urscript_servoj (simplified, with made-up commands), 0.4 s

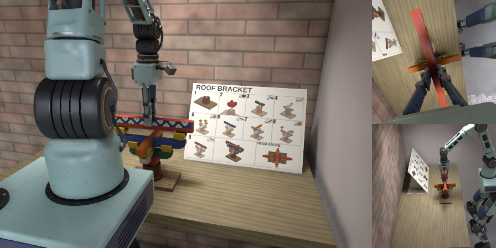R joints -13 15 -11 119 5 47 90, 429 29 232, -1 1 -100, -100 1 1, 19. Torso joints 373. Base. Camera -363 -284 524, 91 22 -35, 24 -97 0
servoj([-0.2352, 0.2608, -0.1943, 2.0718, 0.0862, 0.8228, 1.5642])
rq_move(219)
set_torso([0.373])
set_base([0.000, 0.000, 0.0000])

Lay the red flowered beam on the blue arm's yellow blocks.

servoj([-0.2260, 0.2876, -0.1902, 2.0966, 0.1024, 0.7636, 1.5452])
rq_move(233)
